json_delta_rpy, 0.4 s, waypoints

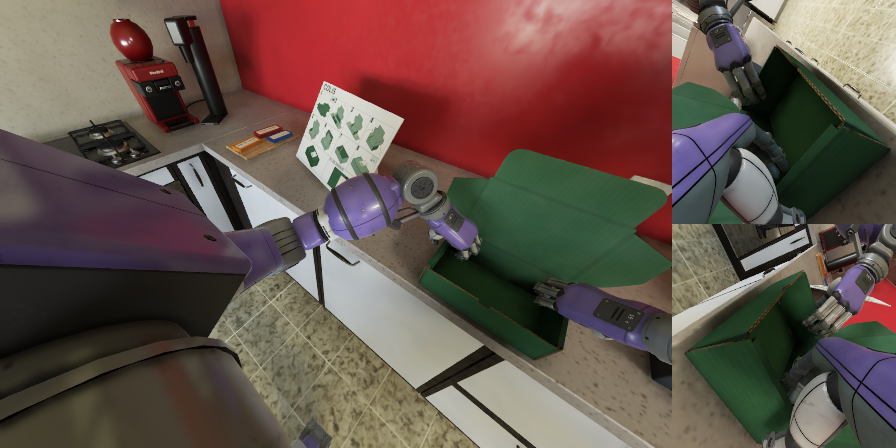R 543 -153 954, 58 -1 -82, 2 100 0, 41, tips 15 19 125, 21 75 126, 4 75 125, -13 76 121. L 545 77 953, 42 2 -91, -4 100 0, 41, tips 15 -19 125, 21 -75 125, 4 -75 125, -13 -76 121. Base. Head 42 46. Camera 112 54 1386, 52 46 -72, 67 -75 0

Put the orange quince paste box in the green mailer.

{"right": {"position": {"x": -1.2, "y": -0.4, "z": 1.8}, "rotation": {"roll": -0.2, "pitch": 0.6, "yaw": -0.3}, "grip": 0.45, "thumb": {"thumb_x": 0.0, "thumb_y": -2.6, "thumb_z": 0.0}, "index": {"index_x": 0.0, "index_y": 2.1, "index_z": 0.0}, "middle": {"middle_x": 0.0, "middle_y": 1.5, "middle_z": 0.0}, "ring": {"ring_x": 0.0, "ring_y": 1.5, "ring_z": 0.0}}, "left": {"position": {"x": -3.5, "y": 0.9, "z": 4.9}, "rotation": {"roll": 0.0, "pitch": 0.0, "yaw": 0.2}, "grip": 0.47, "thumb": {"thumb_x": 0.0, "thumb_y": 3.0, "thumb_z": -0.5}, "index": {"index_x": 0.0, "index_y": -2.5, "index_z": 0.0}, "middle": {"middle_x": 0.0, "middle_y": -3.0, "middle_z": 0.0}, "ring": {"ring_x": 0.0, "ring_y": -3.0, "ring_z": 0.0}}, "base": {"forward": 0.1, "left": 0.0, "turn_left": 0.0}, "head": {"pan": 0.3, "tilt": 0.0}}
